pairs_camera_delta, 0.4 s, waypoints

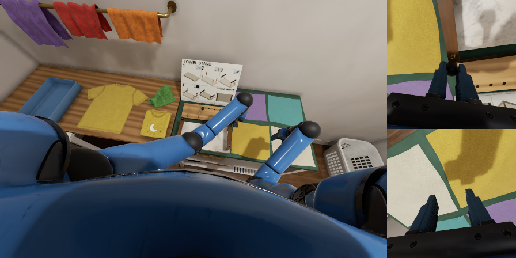R 489 62 744, 8 26 96, -92 -36 17, 50. L 243 -50 803, 4 37 93, -88 -42 21, 19. Base. Head 8 64. Camera 824, 0 -44 -90

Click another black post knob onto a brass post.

R: position x=+0 y=+0 z=+0 rotation rx=+0.1 ry=-0.3 rz=-0.2 | L: position x=-6 y=+12 z=-2 rotation rx=+0.4 ry=-0.4 rz=+0.1 grip=-19 | base forward=+0 left=+0 turn_left=+0.0
